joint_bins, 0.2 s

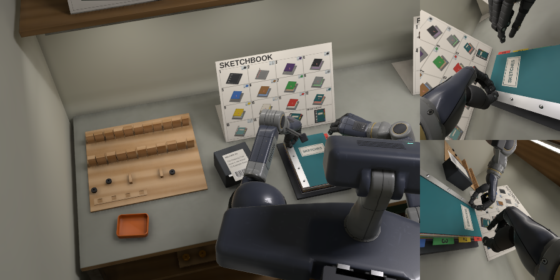R joints 2 49 -19 42 78 -61 -98, 658 26 97, 38 41 -83, 4 89 46, 9, tips 15 30 124, 15 64 126, 6 44 74, -10 40 66, -21 39 60. L joints 17 39 -24 68 27 -69 -20, 625 175 59, -1 1 -100, -90 43 1, 4, tips 24 -39 122, 23 -56 123, 6 -60 124, -10 -41 58, -21 -41 52. Torso joints 602. Base. Camera -494 141 1422, 61 18 -77, 23 -97 -4

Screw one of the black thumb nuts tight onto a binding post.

128 128 128 128 128 128 128 24 128 128 128 128 128 128 128 128 128 128 128 128 128 128 128 131 155 128 85 184 107 30 1 128 128 128 128 128 128 128 128 128 128 128 128 128 127 127 128 128 128 128
